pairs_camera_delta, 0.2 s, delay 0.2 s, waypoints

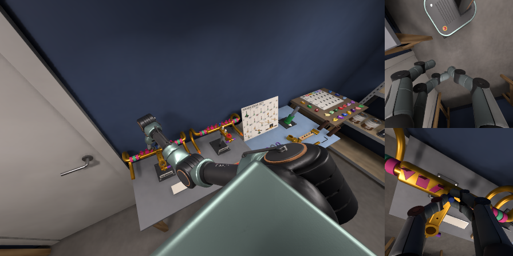R -227 117 799, -4 61 79, 56 -64 52, 1, tips 0 -9 145, 12 10 147, -12 9 146. L -299 607 459, 3 68 73, 4 73 -68, 8, tips 0 6 144, 12 -33 146, -12 -5 145. Base. Head -38 47. Camera 1693, 0 -68 -73

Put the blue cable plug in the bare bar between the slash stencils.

R: position x=+0 y=+3 z=+4 grip=-1 thumb thumb_x=+0 thumb_y=+2 thumb_z=-1 index index_x=+0 index_y=-1 index_z=+0 middle middle_x=+0 middle_y=-5 middle_z=-1 | L: position x=+1 y=+0 z=+0 rotation rx=+0.0 ry=-0.2 rz=+0.2 grip=-1 thumb thumb_x=+0 thumb_y=-1 thumb_z=+0 index index_x=+0 index_y=+0 index_z=+0 middle middle_x=+0 middle_y=+1 middle_z=+0 | base forward=+0 left=+0 turn_left=+0.0 | head pan=+0.2 tilt=+0.0
